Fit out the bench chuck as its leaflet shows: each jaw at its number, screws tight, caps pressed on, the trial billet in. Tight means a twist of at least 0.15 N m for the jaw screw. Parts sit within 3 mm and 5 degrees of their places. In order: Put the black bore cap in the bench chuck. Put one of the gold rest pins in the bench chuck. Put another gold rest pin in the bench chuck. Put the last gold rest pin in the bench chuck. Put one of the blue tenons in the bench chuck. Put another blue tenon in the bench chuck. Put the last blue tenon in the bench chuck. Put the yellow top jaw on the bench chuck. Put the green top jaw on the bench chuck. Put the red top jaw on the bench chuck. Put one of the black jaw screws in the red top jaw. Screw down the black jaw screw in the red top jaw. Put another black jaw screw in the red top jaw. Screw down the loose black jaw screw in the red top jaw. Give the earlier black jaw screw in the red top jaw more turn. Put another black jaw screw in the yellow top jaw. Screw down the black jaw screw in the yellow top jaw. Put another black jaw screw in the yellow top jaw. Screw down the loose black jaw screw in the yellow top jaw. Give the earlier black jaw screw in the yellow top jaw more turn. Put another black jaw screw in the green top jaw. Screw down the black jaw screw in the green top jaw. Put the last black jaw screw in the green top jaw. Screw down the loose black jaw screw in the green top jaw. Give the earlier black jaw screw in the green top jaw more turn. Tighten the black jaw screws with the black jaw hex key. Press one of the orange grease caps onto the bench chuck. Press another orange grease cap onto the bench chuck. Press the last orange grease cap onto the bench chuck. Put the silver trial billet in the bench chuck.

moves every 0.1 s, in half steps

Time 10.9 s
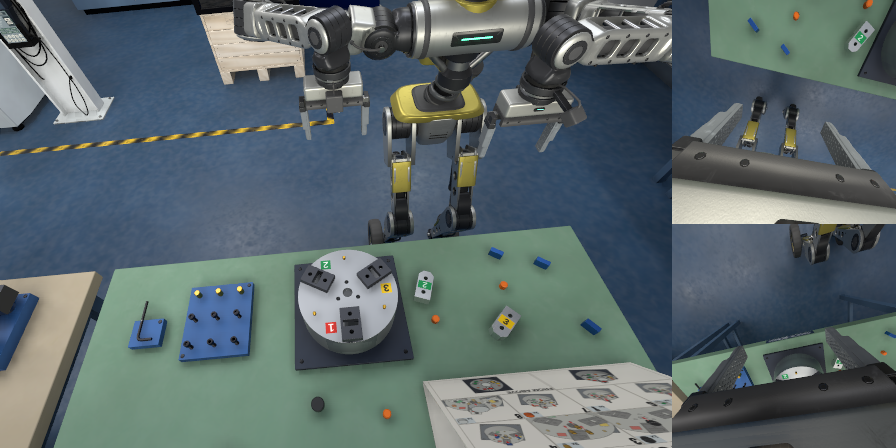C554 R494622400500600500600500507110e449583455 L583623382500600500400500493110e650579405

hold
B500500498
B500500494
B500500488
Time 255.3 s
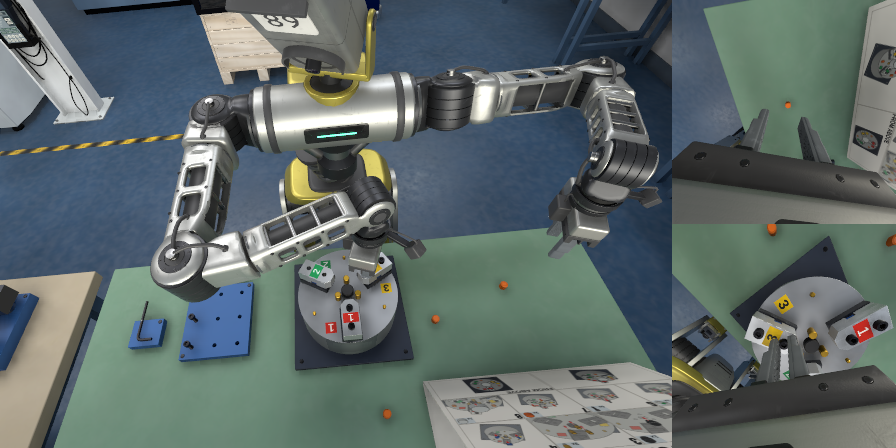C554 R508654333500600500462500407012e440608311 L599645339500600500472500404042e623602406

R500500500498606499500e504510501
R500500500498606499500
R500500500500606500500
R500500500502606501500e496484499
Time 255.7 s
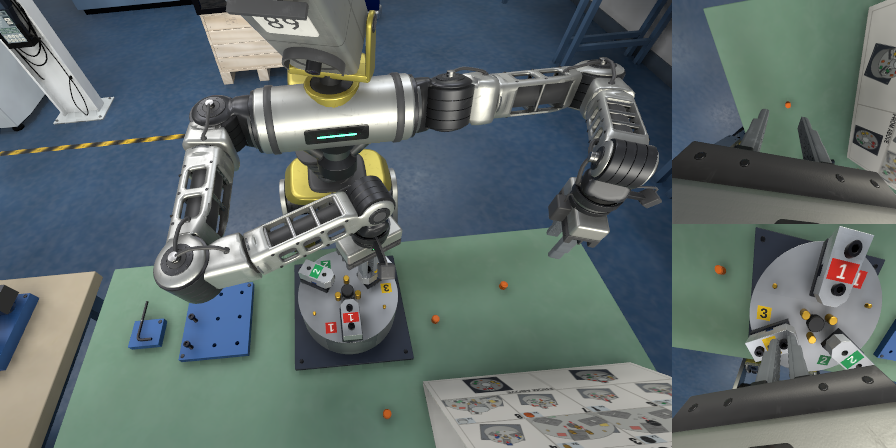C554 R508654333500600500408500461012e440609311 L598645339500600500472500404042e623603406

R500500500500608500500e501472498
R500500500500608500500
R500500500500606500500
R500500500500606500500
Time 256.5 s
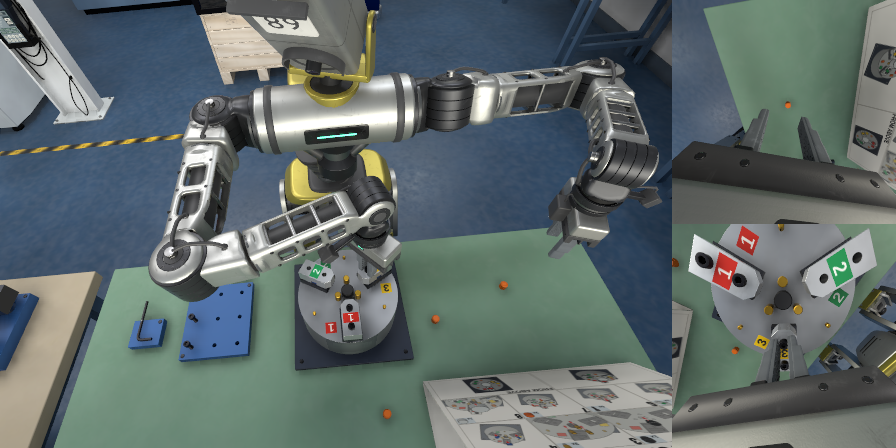C554 R508654333500600500428500569012e440607311 L599645339500600500472500404042e623603406

hold
R500500500500500500510
R500500500500500500508
hold
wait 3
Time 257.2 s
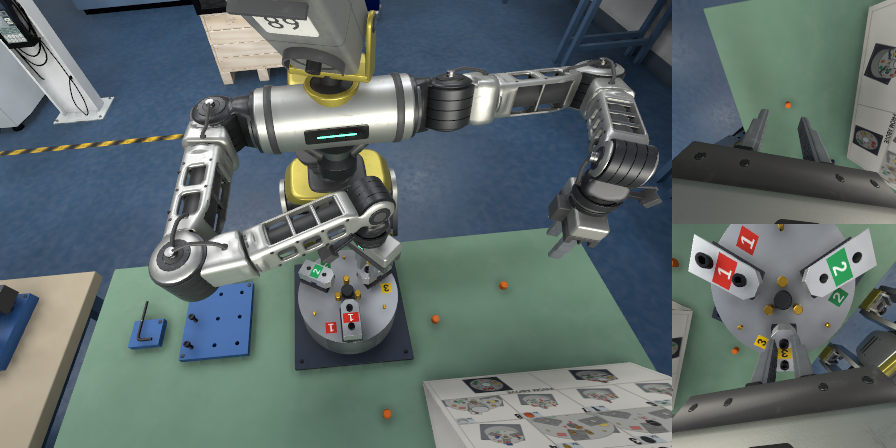C554 R508654333500600500428500569020e440607311 L599645339500600500472500404042e623603406

R500486500
R496474499500496500500
R470470496500476500500
R439474493500454500505
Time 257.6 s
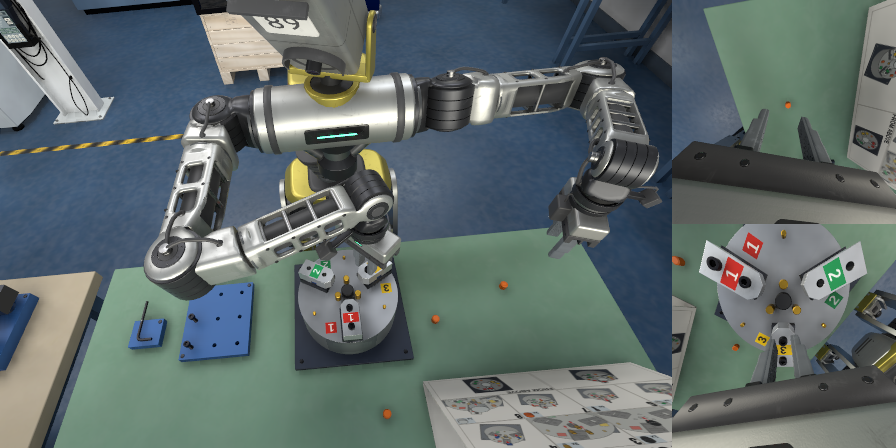C554 R506649333500600500423500564020e437604311 L599645339500600500472500404042e623603406

R415486489500436500500
R404498485500426500500
R399506486502422501500
R399510488501420503500
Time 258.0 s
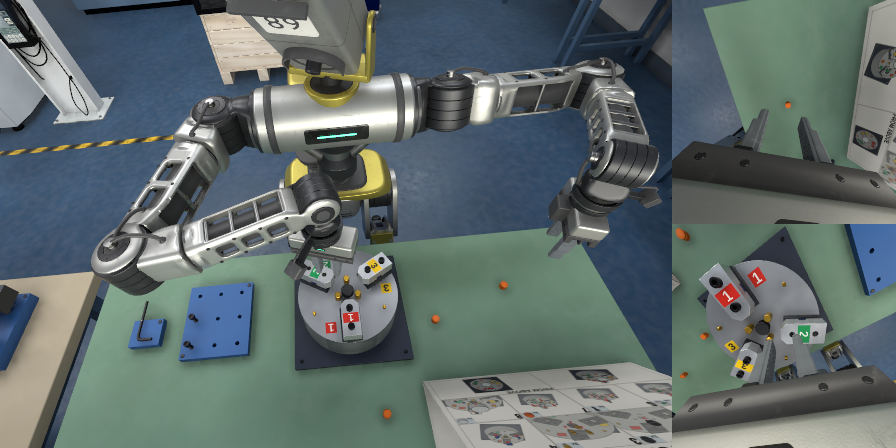C554 R486648330501600500402501518025e416605314 L599645339500600500472500404042e623603406

R399514488499420502500
R399514486500420500500
R397516485500420500500
R397518485499420502500
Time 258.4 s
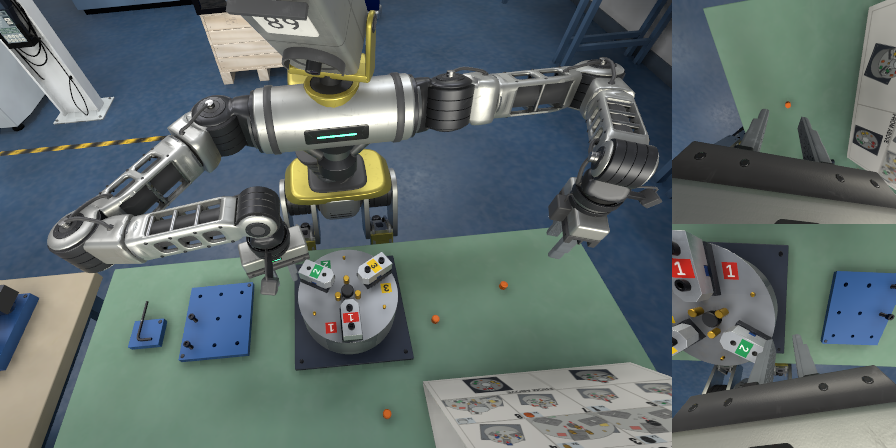C554 R464651327501600500408501460025e392607327 L599645339500600500472500404042e623603406

R399520486499418502500
R399522486500418500500
R399522488500420500500
R399524488499420502500
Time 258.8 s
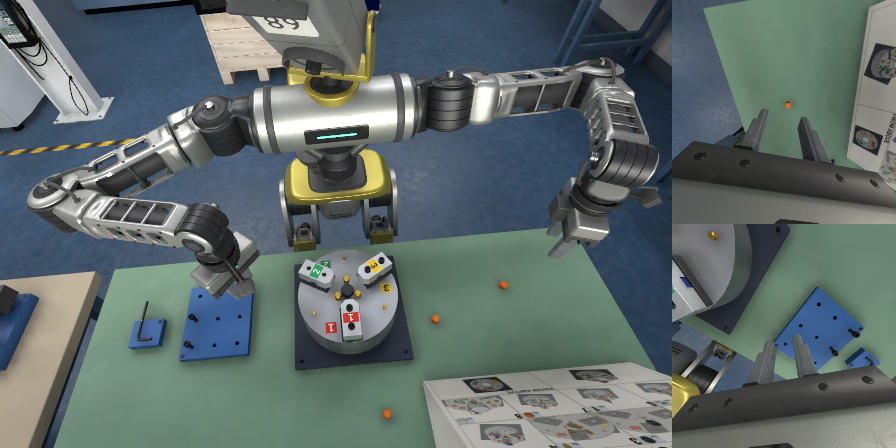C554 R442656324501600500447500415025e374607348 L598645339500600500472500404042e623603406

R399526486499420502500
R399530486500420500500
R405532488500424500500
R413534488499430502500
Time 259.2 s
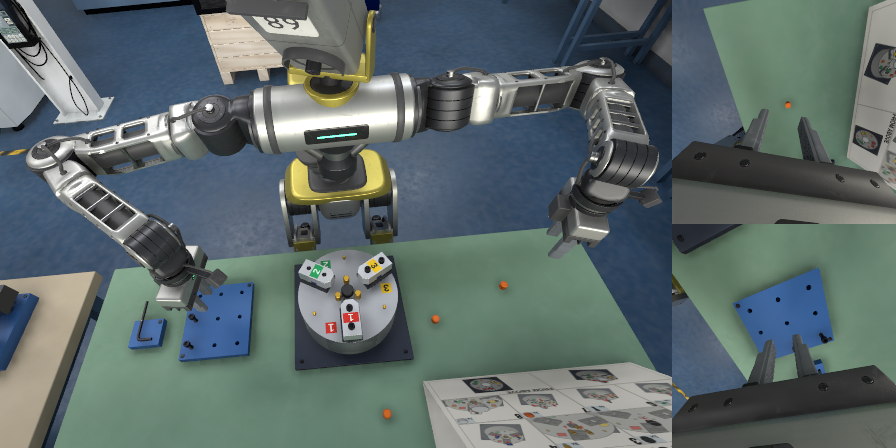C554 R421662321501600500501500400025e366603368 L598645339500600500472500404042e623603406

R432536490499444502500
R452538493500460500500
R474534496500478500500
R492526499
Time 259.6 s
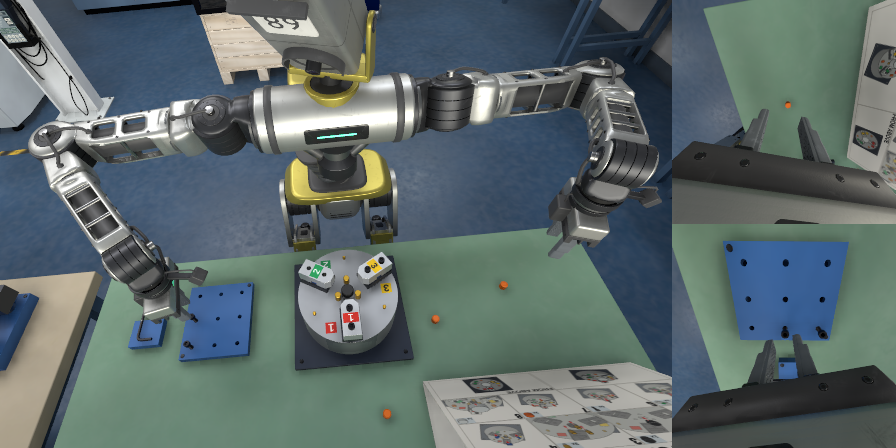C554 R410670319500600500532500405025e365602374 L598645339500600500472500404042e623603406

R500514500
R501506498
hold
R502500501
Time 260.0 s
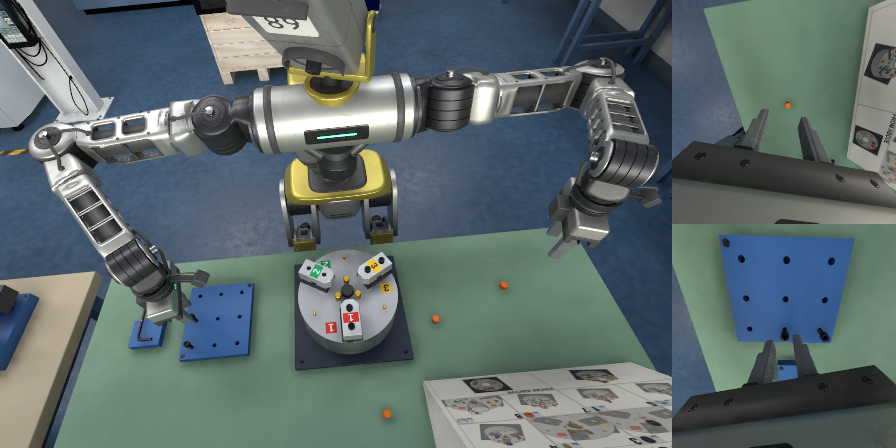C554 R410672319500600500532500405025e365602374 L599645339500600500472500404042e623603406

hold
hold
R501510498
R503520499
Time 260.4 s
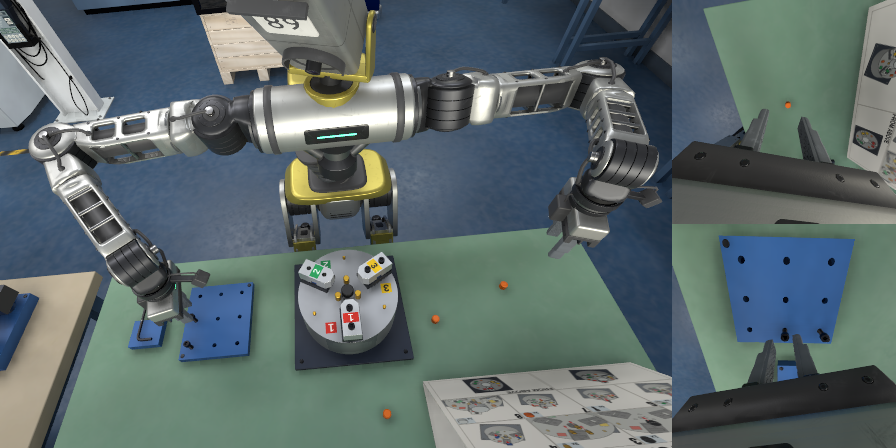C554 R410673319500600500532500405025e365602374 L599645339500600500472500404042e623603406

R503524499
R500520500
R499514502
R500510500
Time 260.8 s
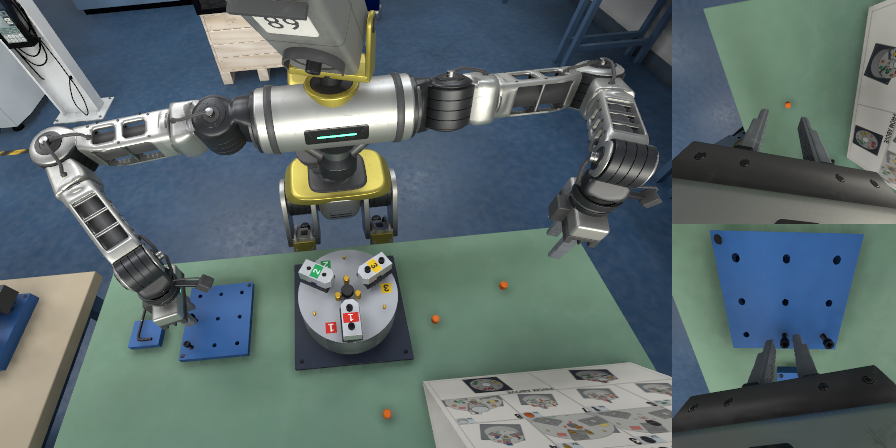C554 R410677319500600500532500405025e365603373 L599645339500600500472500404042e623603406

hold
hold
R500500500500500500475
hold
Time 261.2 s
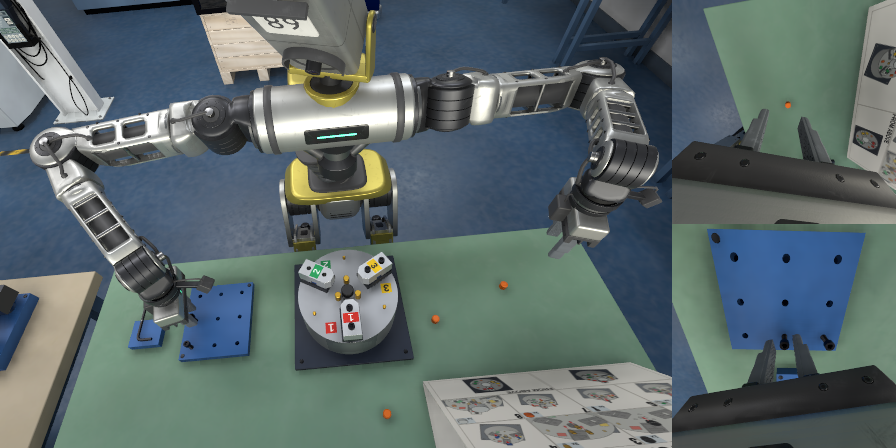C554 R410678319500600500532500405021e365604372 L599645339500600500472500404042e623603406

hold
hold
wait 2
R500490500
R500480500
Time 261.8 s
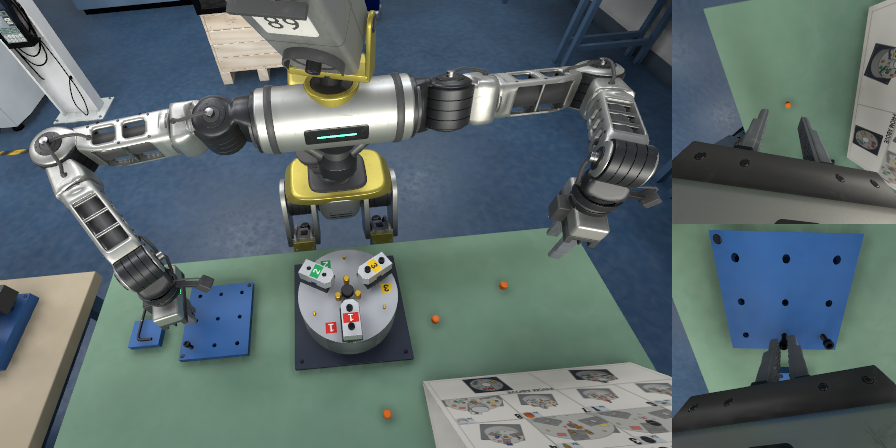C554 R410676319500600500532500405012e365603372 L599645339500600500472500404042e623603406

R500470500
R504464501500496500500
R524458504500476500500
R548454507502452501500
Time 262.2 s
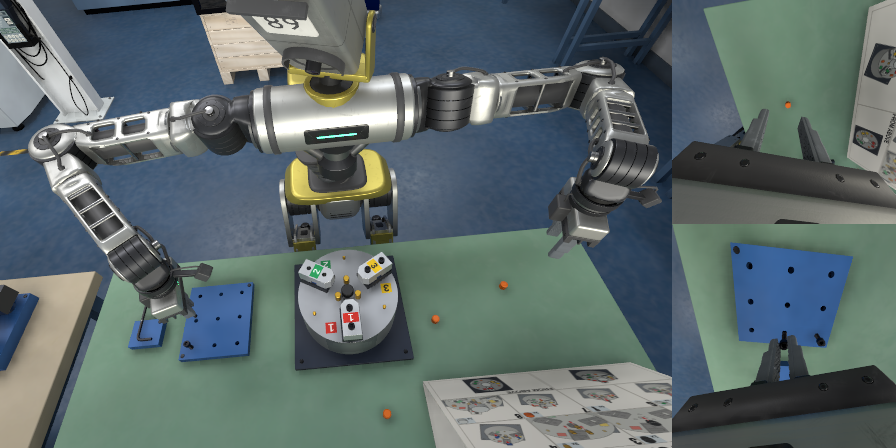C554 R413668320500600500543500410012e365602373 L598645339500600500472500404042e623603406

R565452509500436500500
R572456511500428500500e511504449
R574458512500426500500
R574462512502426501500
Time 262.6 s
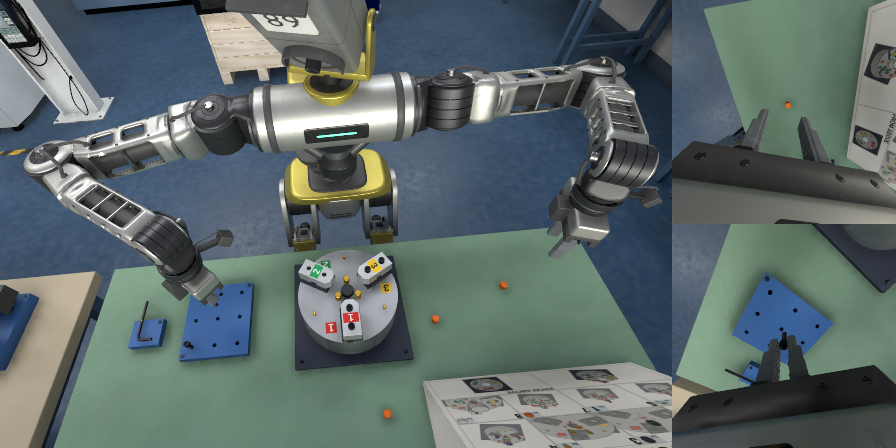C554 R429658322500600500583500444012e367604363 L599645339500600500472500404042e623602406

R574466512502426501500
R574468512500424500500
R574468512501426498500
R574470512501426498500e546498425
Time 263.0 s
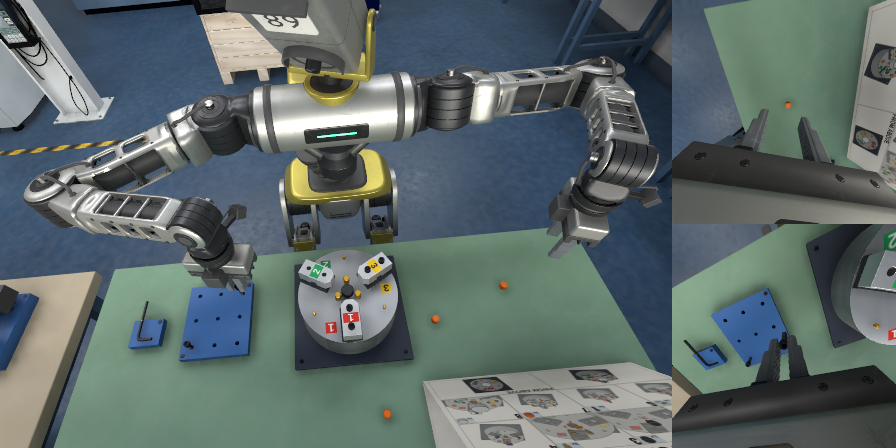C554 R445651325500600500600500497012e375606347 L599645339500600500472500404042e623602406

R574472512500426500500e557494422
R574474512500426500500e558494426
R572476511500426500500
R572480511500426500500
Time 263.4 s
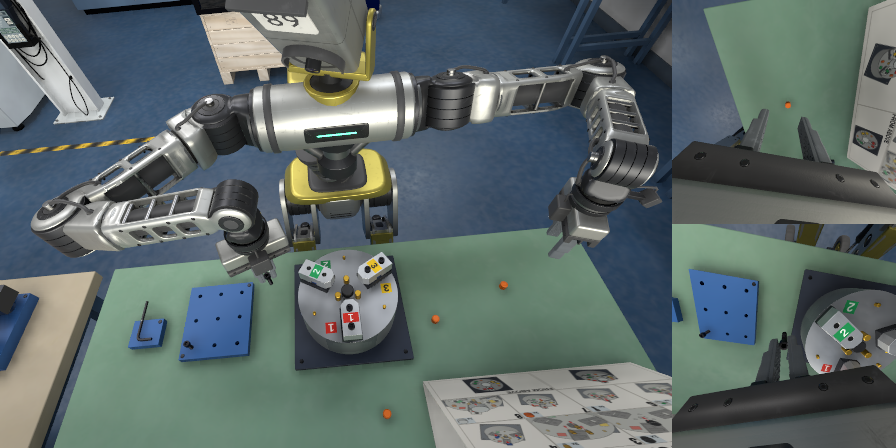C554 R460646327500600500586500551012e388604331 L599645339500600500472500404042e623602406

R574478512500426500500
R574480512503426499500e576478447
R574482512501426498500e573466457
R572484511500428500500e574472461
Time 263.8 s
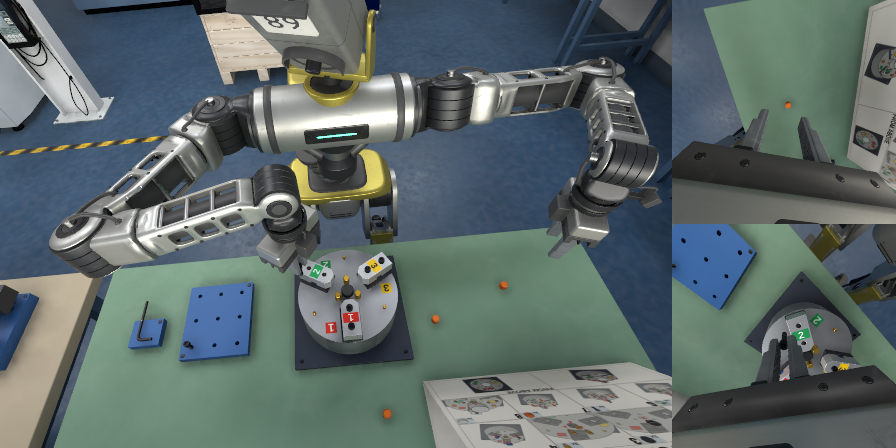C554 R476642330500600500546500589012e404600319 L599645339500600500472500404042e623603406

R564492510500436500500
R554502509500446500500
R532512504501468498500
R510520501
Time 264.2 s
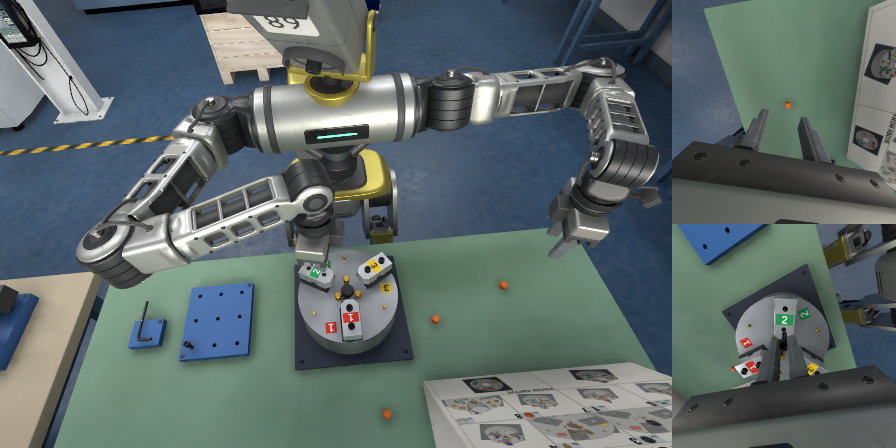C554 R486643331500600500515500599012e417600314 L599645339500600500472500404042e623603406

R500516500
hold
hold
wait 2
R498502499496500501500
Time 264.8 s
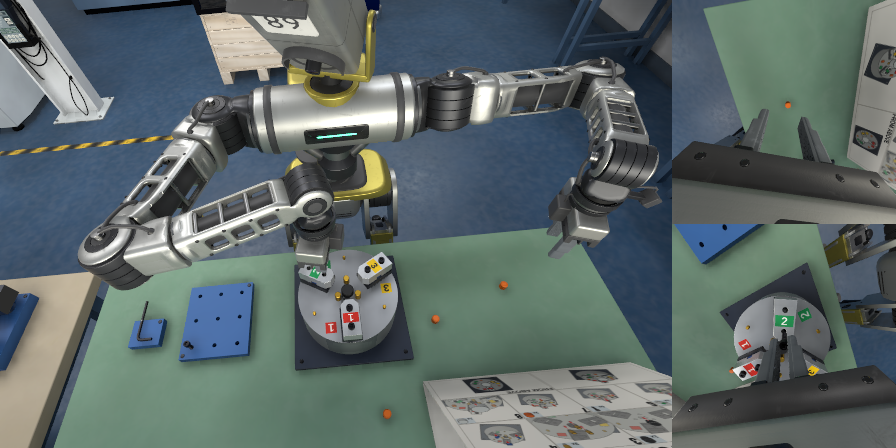C554 R486644331500600500516500599012e416601314 L599645339500600500472500404042e623603406

R498504499494500500500
R498506499496500501500
R498510499
R500512500
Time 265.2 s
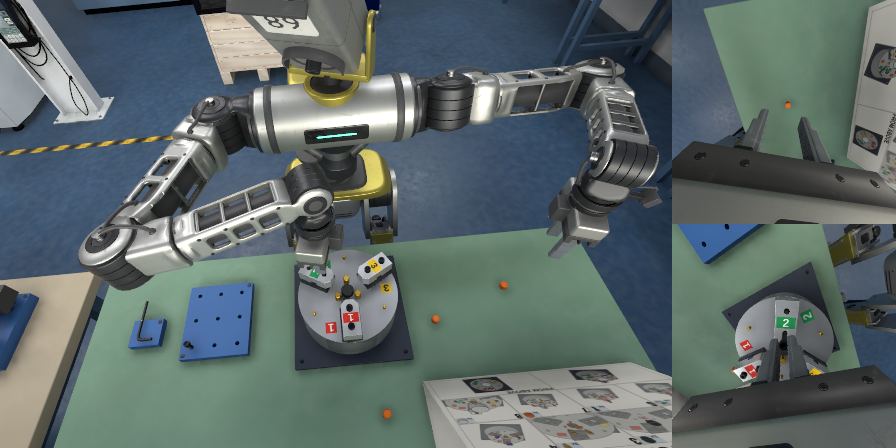C554 R485646331500600497516503599012e417601314 L599645339500600500472500404042e623603406

R500516500
R499520502
R499522502
R500522500
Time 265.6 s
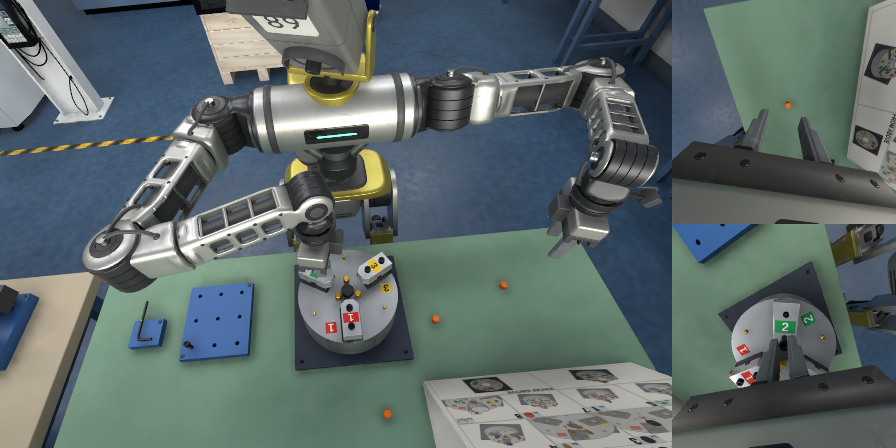C554 R485650331500600497516503599012e416604314 L599645339500600500472500404042e623603406

R500520500
R500514500
R500510500
R500506500
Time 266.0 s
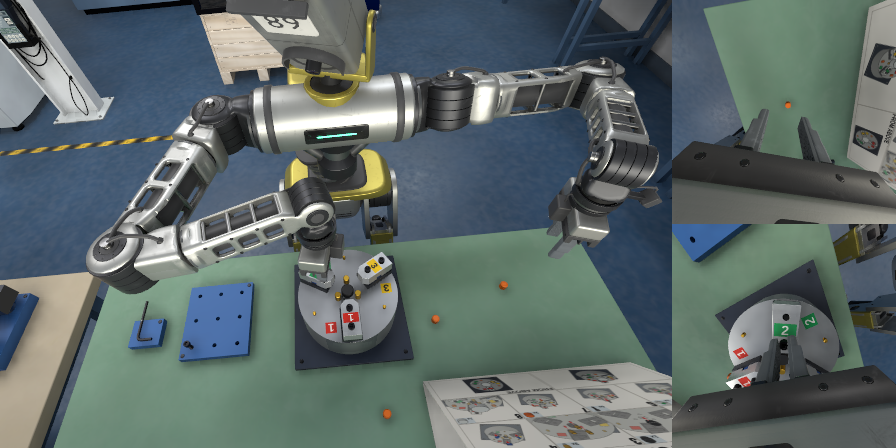C554 R485653331500600497516503599012e416605314 L599645339500600500472500404042e623603406

hold
hold
R500502500500546500500
R500502500499592497500
R500502500499612496500
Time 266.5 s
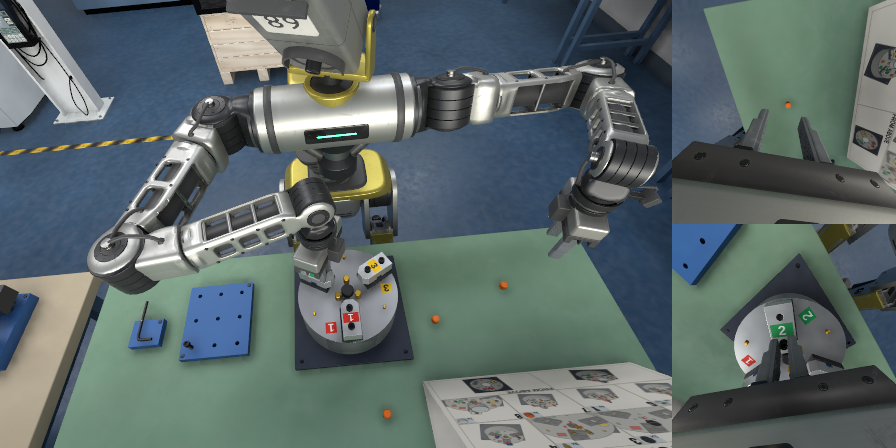C554 R485653331500600497547503588012e416606314 L599645339500600500472500404042e623603406

R498502499499614496500
R498502499501614498500
R498502499501612498500
R498500499499612497500
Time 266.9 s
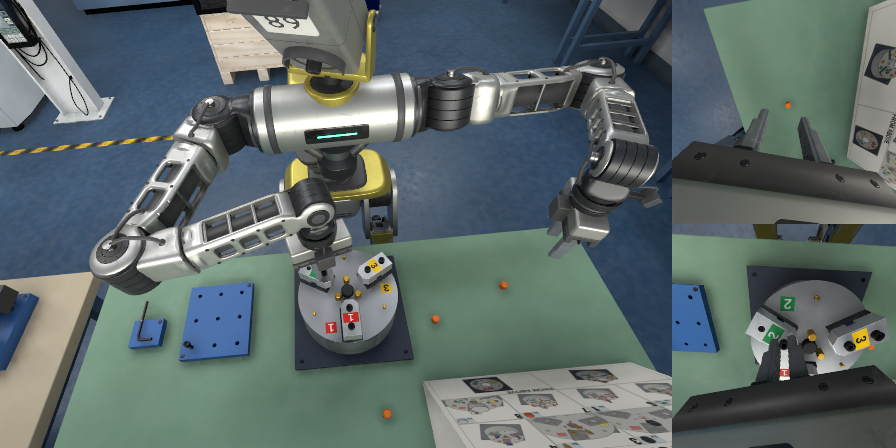C554 R485653331499600498597501525012e416607314 L599645339500600500472500404042e623603406

R498500499499614496500
R498500499499614496500e499498502
R498500499499612497500
R498500499499612497500
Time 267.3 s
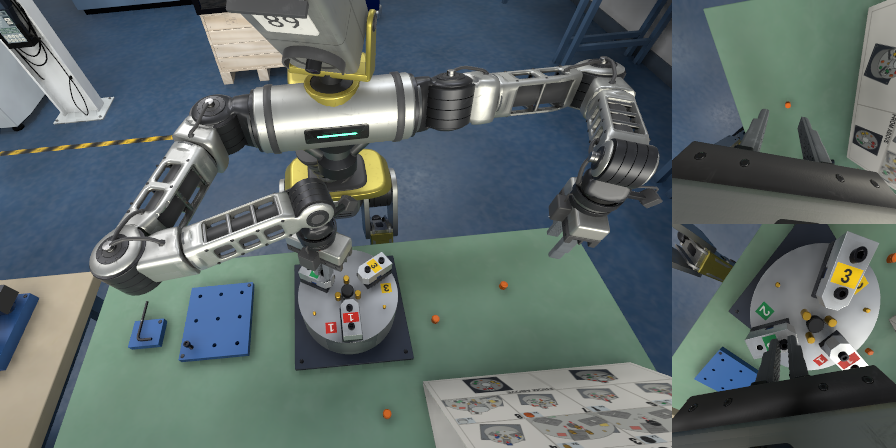C554 R486653331500600497583499445012e416607314 L599645339500600500472500404042e623603406

R498500499499614497500
R498500499499614497500
R498500499499612497500
R498500499499612497500
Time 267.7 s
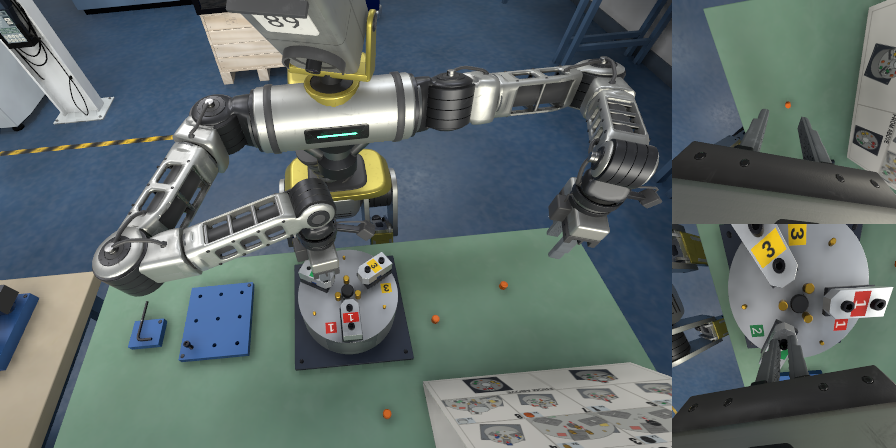C554 R486653331500600498515498401012e417608314 L599645339500600500472500404042e623603406

R498500499499612497500
R498500499499614497500
R498500499499614497500
R497500501499612497500e500498500
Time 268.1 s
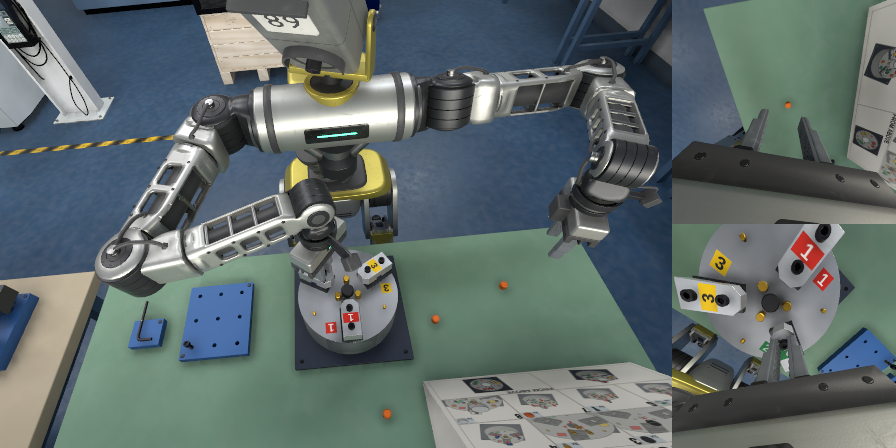C554 R486653331500600498436498423012e417610315 L599645339500600500472500404042e623603406

R497500501499612497500
R497500501499612497500e498494499
R497500501499614496500e494476500
R497500501499614496500
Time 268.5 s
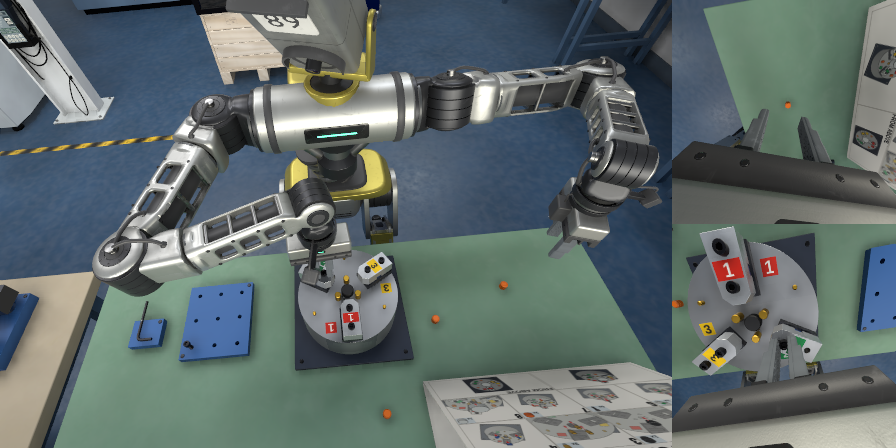C554 R486653331500600497400500496012e416607315 L599645339500600500472500404042e623602406

R497500501501612498500
R498500499501612498500
R498500499501606498500e498500499
R498498499501568498500
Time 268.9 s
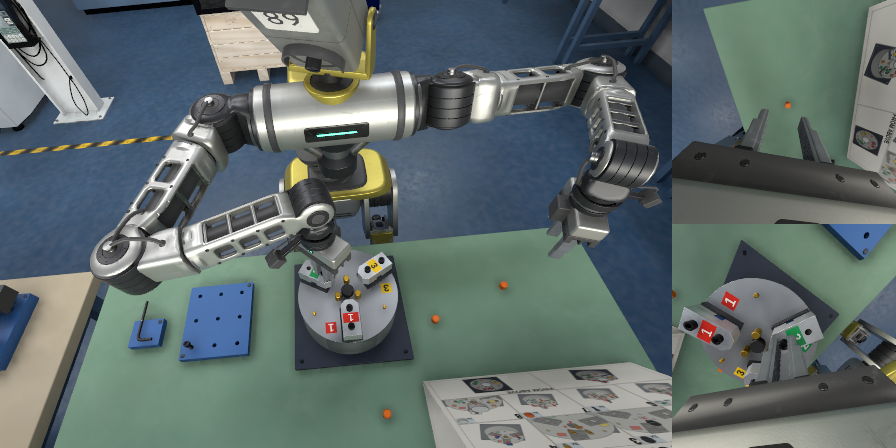C554 R485653331500600497428502570012e416607315 L599645339500600500472500404042e623602406

hold
hold
hold
R498498499500500500510
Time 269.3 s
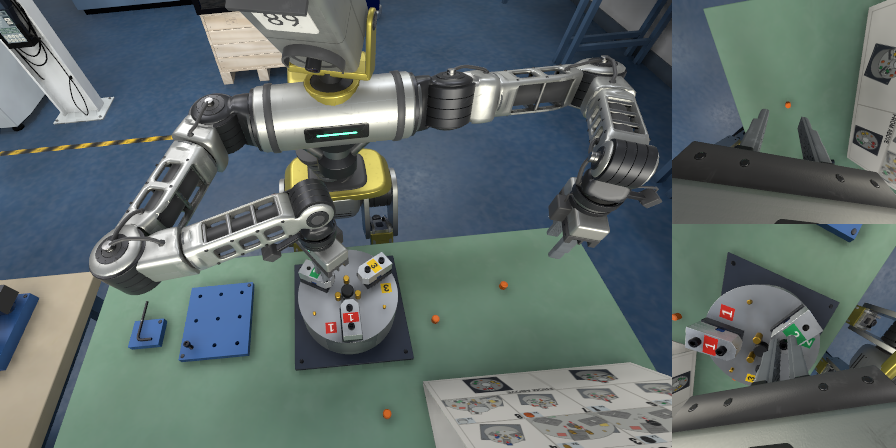C554 R485653331500600498436502577012e416607315 L599645339500600500472500404042e623602406

R498498499500500500508
hold
R500500500
R502502501500490500500
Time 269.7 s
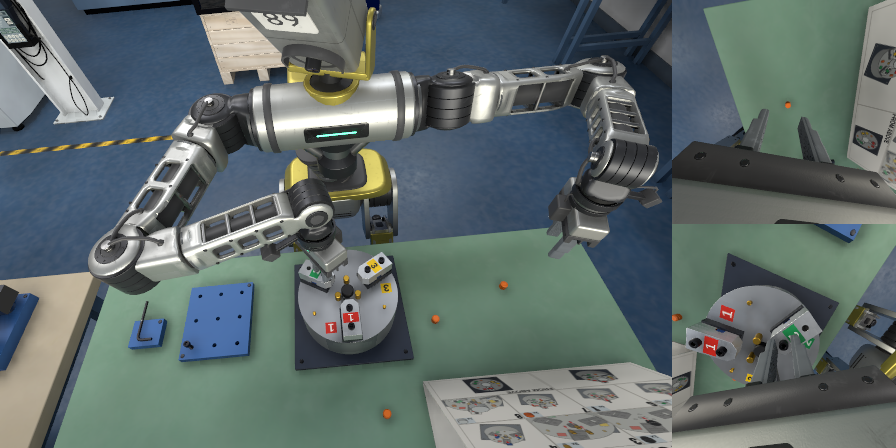C554 R485653331500600498436502577020e416607315 L599645339500600500472500404042e623602406

R502502501504476501500
R503502499504450499500
R503502499503420499500
R500500500502402501500
